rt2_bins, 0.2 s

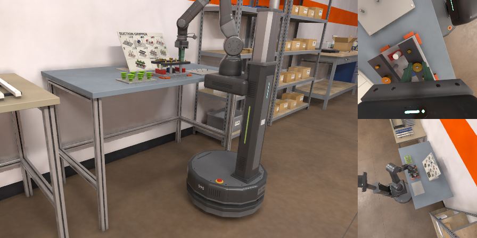R 350 156 962, 0 0 -100, -93 38 0, 25. Base. Camera -880 1415 1153, 66 -68 -33, -70 -71 5

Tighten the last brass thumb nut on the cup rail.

0 128 128 128 128 128 53 255 128 128 128
